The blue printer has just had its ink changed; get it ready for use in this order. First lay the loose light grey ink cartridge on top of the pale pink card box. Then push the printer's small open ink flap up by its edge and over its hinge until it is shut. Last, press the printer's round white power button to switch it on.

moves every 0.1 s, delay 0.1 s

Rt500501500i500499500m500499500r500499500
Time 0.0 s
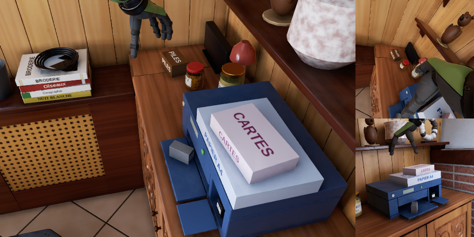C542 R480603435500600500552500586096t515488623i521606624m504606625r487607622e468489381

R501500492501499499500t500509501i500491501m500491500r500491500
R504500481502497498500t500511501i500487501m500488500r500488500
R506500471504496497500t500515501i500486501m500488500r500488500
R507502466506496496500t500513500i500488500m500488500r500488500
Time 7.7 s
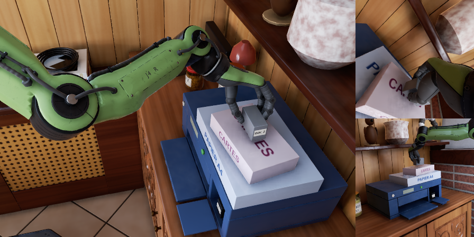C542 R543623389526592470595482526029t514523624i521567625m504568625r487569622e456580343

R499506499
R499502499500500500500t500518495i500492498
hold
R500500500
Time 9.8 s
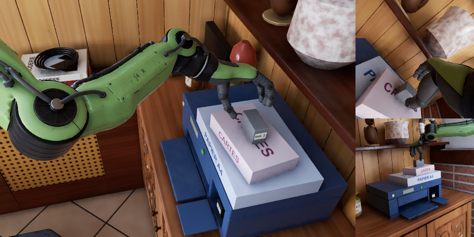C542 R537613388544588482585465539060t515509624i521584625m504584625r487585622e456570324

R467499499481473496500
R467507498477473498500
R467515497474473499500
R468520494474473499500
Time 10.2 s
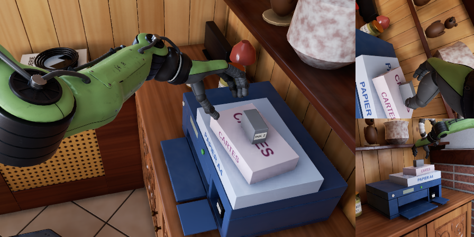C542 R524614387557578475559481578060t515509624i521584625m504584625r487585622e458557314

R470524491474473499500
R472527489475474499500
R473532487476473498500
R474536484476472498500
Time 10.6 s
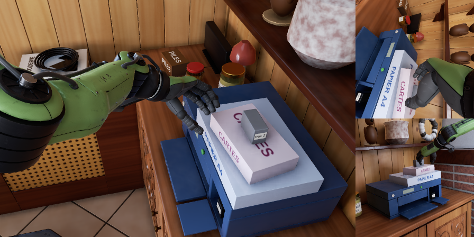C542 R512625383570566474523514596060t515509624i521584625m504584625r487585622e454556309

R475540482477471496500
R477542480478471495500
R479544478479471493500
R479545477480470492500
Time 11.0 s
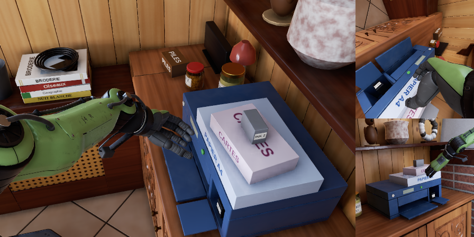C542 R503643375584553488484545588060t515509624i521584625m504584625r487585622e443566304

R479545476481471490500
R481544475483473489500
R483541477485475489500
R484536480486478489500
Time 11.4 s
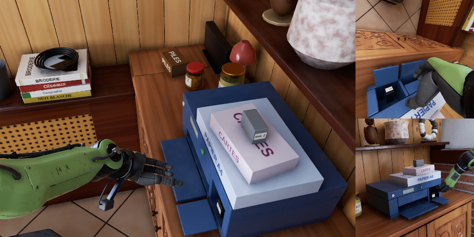C542 R495662366592538513463569562060t515509624i521584625m504584625r487585622e429577303

R486529483488482490500
R489523486490486492500
R494513492494492495500
hold
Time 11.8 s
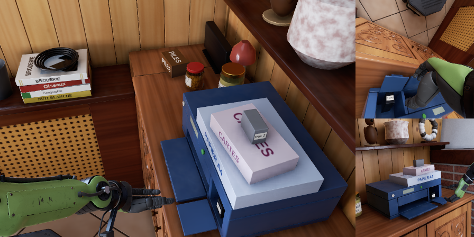C542 R491672360591530527460581543060t515509624i521584625m504584625r487585622e422583304

hold
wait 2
Rt505502501i500504500m500501500
Rt529517499i501516498m500511501r500504500
Rt551541487i503535491m500534499r499517500
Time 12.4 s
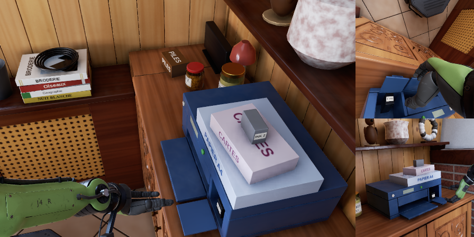C542 R491672360591530527460581543060t522512625i521589625m504587626r487586622e422583304

Rt551563469i504546481m500553488r497542489
Rt523573455i504542475m500554478r496549481
Rt492561459i503524481m500536478r496540478
Rt483535476i502511489m500515489
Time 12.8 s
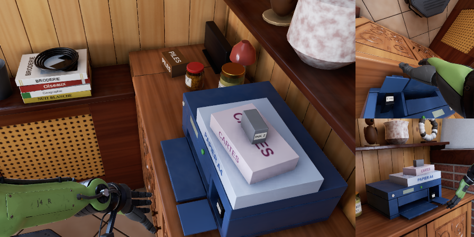C542 R491672360591530527460581543039t571589583i526639602m504647608r483636606e422583304

Rt488512494i501502498m500502498r499507493
Rt496496507i501494506m500478515r500492507
Rt493488514i502481516m501421517r503445522
Rt484483516i502476518m501394480r506403497
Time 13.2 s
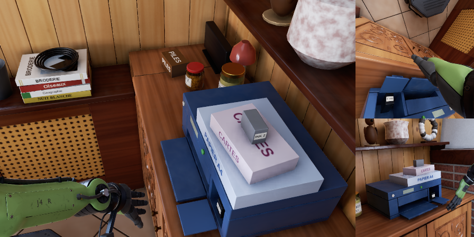C542 R491672360591530527460581543018t559597582i527635606m504624622r483629611e422583304

Rt474482512i502480513m501415445r507407456
Rt477489507m501463443r501446441
Rt484494502r499487460
Rt492494497i500494503m500501491r502500485
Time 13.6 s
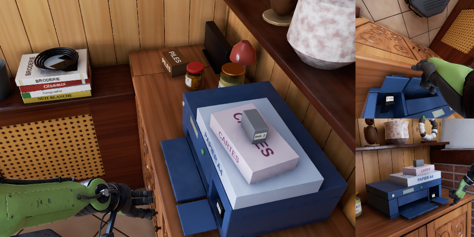C542 R491672360591530527460581543000t531587598i529615619m506540567r489536565e422583304

Rt502492497r501501494
R504502501500501499500t501497498
R512507503500504499500t500497500m500500499r500501498
R518511505500507499500
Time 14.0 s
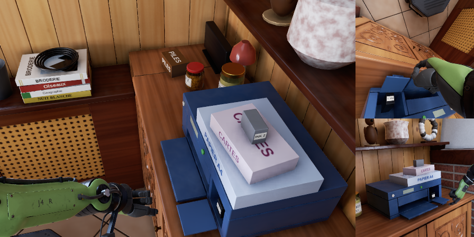C542 R493673361592529525462582544000t533580594i529610621m505540564r490537559e422585306

R521511506499508499500
R521509506499507499500
R518506505500506499500
R516504504500505499500
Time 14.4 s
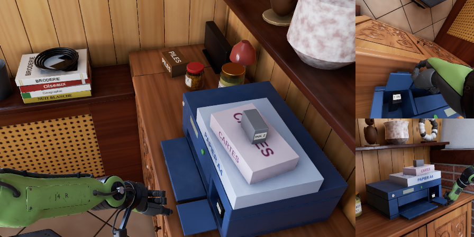C542 R502677363595528515469582547000t533578594i529610621m505540564r490538559e424590315

R514501504499504499500
R510498503499502499500
R505494501500499499500
R502490500501497498500
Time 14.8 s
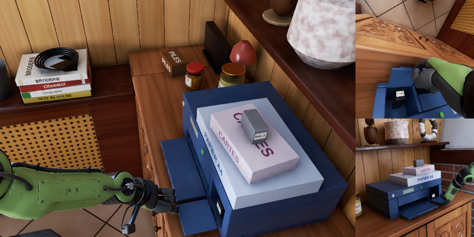C542 R507676364596526512471583547000t533578594i529610621m505540564r490538559e426591318

R501487500501495498500
R501485500500494498500i499499500
R503482501500494498500
R505481502500494497500
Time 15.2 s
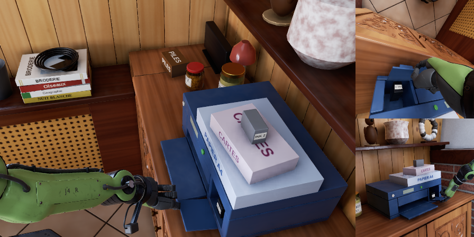C542 R508670364595523520470584546000t533578594i529610621m505540564r490538559e428587313

R507481502499494497500
R509481503499495497500i499499501
R511482504499495497500
R514483505499496496500
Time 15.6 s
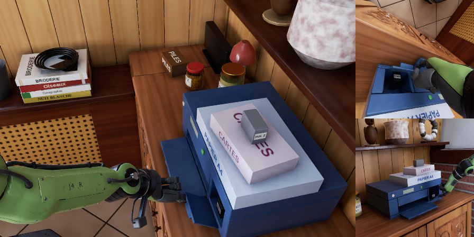C542 R511661366594519528470586542000t533578594i528610621m505540564r490538559e432581309

R515485504499498497500
R516488504500500497500
R517490505500502497500
R517493505501503497500i501500500
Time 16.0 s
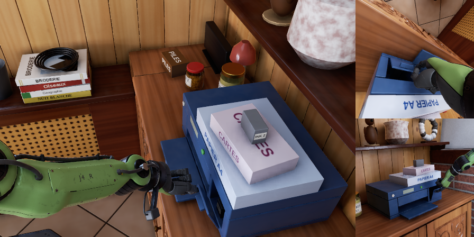C542 R518656368595515528474587541000t533578594i528609622m505540564r490538559e436579310

R515496504501503498500
R514498503501503498500
R514499503501503498500
R514499504500502497500i500499500
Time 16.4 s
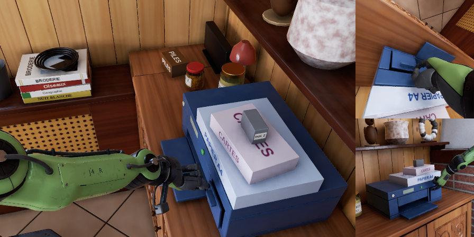C542 R523654369596512524478587544000t533578594i529612621m505540564r490538559e437581314

R515500504500501497500
R516502504i500495502
Ri500495502
hold
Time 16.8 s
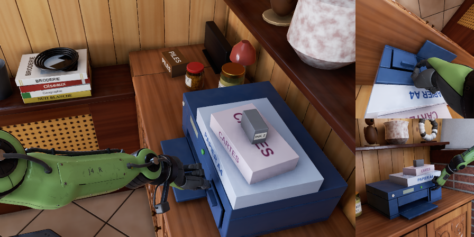C542 R524654369597511524479587544000t533578594i529614619m505540564r490538559e437581314

Ri500494502
R516501505500501497500
hold
Ri500491504
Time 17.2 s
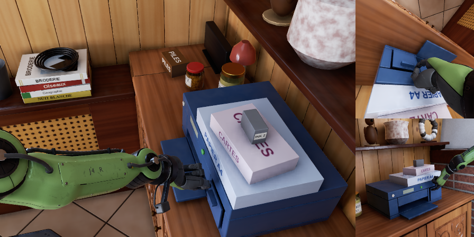C542 R524654369597512523479588544000t533578594i529614619m505540564r490538559e438581314

R509502503500500499500i500490505
R497502500500499501500
R484501501500498503500
R471499505500498505500i500497501
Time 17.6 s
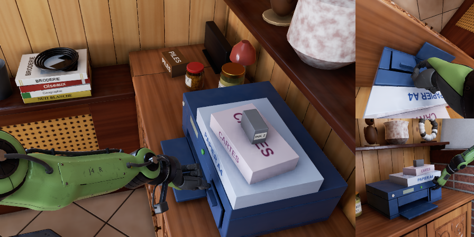C542 R520654369596515525475587543000t533578594i529605623m505540564r490538559e437579311

R464497515502498505500i500503498
R466496530507499505500i500505498
R472497541511500504500
R478498547513500503500
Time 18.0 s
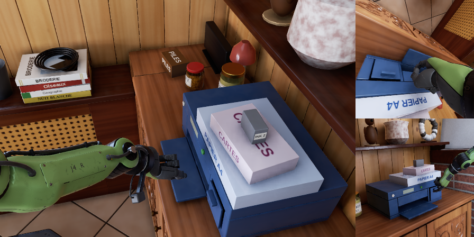C542 R506653380594519528468581550000t533578594i529609622m505540564r490538559e432581309

R482498549514500502500
R484497549515501502500
R486497549515501501500
R489497550514501501500
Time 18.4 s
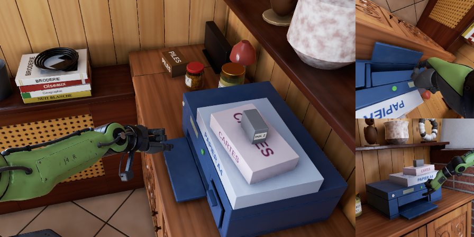C542 R499652402594516531467567567000t533578594i529610622m505540564r490538559e424593320

R492497549513502501500
R495497548513502501500
R499498544511502501500
R504499537508502500500
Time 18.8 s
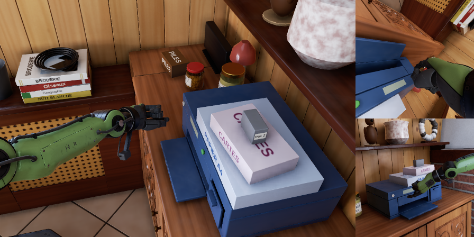C542 R497651423595512530468552579000t533578594i529610622m505540564r490538559e419602336

R508499528505502500500
R512499520503502499500
R515500512
R515500506500502499500
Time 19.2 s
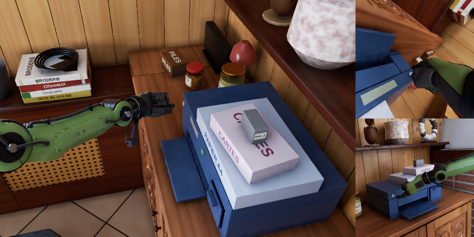C542 R502651432595509529471548583000t533578594i529610622m505540564r490538559e421604347

R513500503
R510500502500501499500
R509499502500501499500
R508500502499501500500
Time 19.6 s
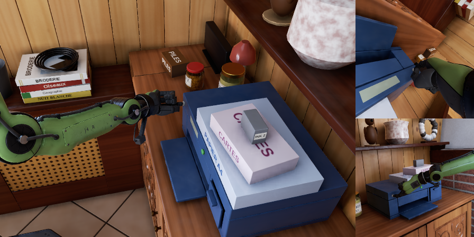C542 R507651433596508527473549583000t533578594i529610621m505540564r490538559e424603351

R507499502
hold
hold
hold
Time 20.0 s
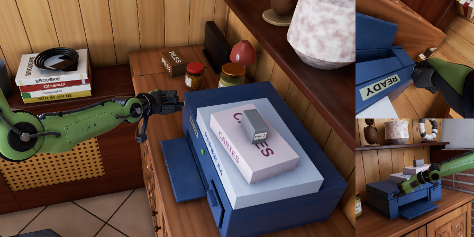C542 R508650434596509526473549583000t533578594i529611621m505540564r490538559e424603352

R494500499500499500500i499498500
R483500495501498501500
R474497490501497501500
R467494486500496502500i500501500
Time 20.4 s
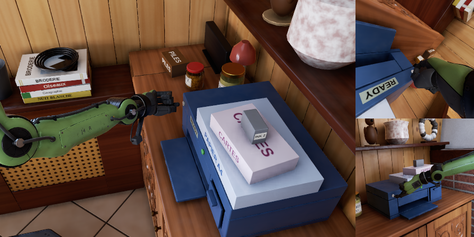C542 R501650432595510529470548582000t533578594i529609621m505540564r490538559e420604346

R465489482500496502500
R468486481500496502500
R475486483499497502500
R483488487499498501500
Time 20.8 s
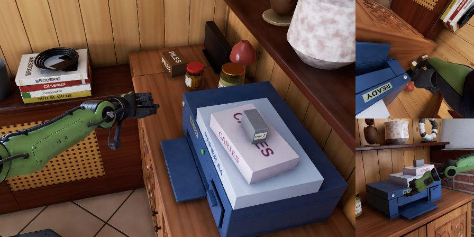C542 R487645424593513534464548580000t533578594i529610621m505540564r490538559e415601331

R491493493
R497498498500499500500
R500500501500500500500
hold
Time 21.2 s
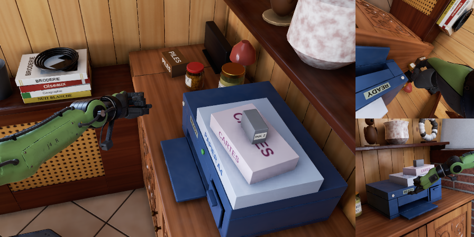C542 R485643422593514535463548579000t533578594i529610621m505540564r490538559e414600327

hold
hold
hold
R500500500
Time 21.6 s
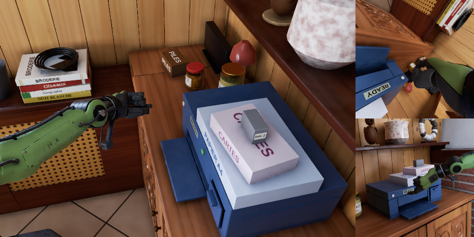C542 R485643422593514535463548579000t533578594i529610621m505540564r490538559e414600327

hold
hold
hold
hold
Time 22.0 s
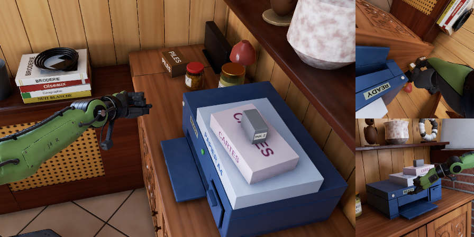C542 R485643422593514535463548579000t533578594i529610621m505540564r490538559e414600327

done
